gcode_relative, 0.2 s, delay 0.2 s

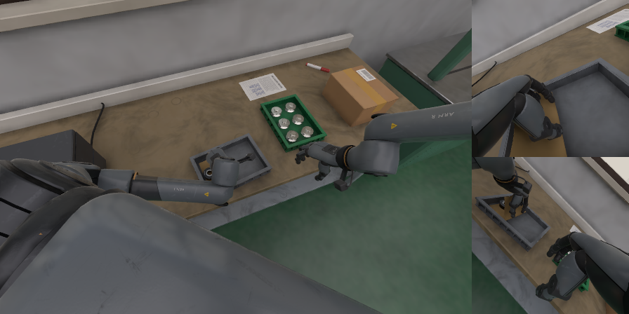R 484 -66 969, 0 1 -100, 52 85 1, 60, tips 17 8 124, 27 85 125, 6 85 125, -16 85 121. L 436 222 855, 18 -9 -98, -51 -86 -1, 28, tips 17 -16 124, 26 -77 125, 6 -44 75, -13 -41 67. Camera 112 28 1544, 47 21 -86, 41 -91 0

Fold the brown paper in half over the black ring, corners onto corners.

T1 G91 G1 X0.0 Y0.0 Z0.0 A0.0 B0.0 C0.0 S60.0
T2 G91 G1 X-4.5 Y3.4 Z3.1 A-1.5 B-1.9 C0.0 S27.4
